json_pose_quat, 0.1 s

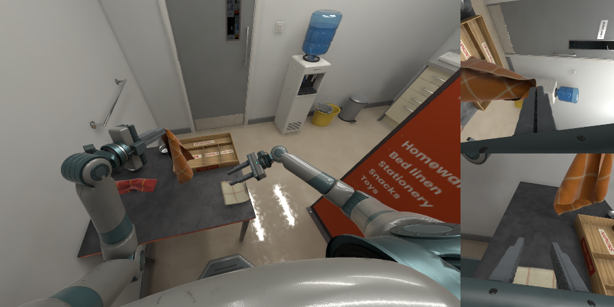R 513 -101 970, 0 87 -50, 100 -1 0, 50. L 608 150 1242, 82 -46 -34, 38 -1 92, 2. Base. Head -12 50. Camera 130 -17 1634, 62 -13 -77, -21 -98 0
{"right": {"position": [0.513, -0.101, 0.970], "rotation": [0.355, -0.614, -0.609, -0.355], "gripper": 0.050}, "left": {"position": [0.608, 0.150, 1.242], "rotation": [0.518, 0.668, 0.476, 0.244], "gripper": 0.002}, "base": [0.000, 0.000, 0.000], "head": [-0.209, 0.877]}

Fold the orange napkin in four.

{"left": {"position": [0.600, 0.136, 1.243], "rotation": [0.535, 0.699, 0.427, 0.208], "gripper": 0.000}}
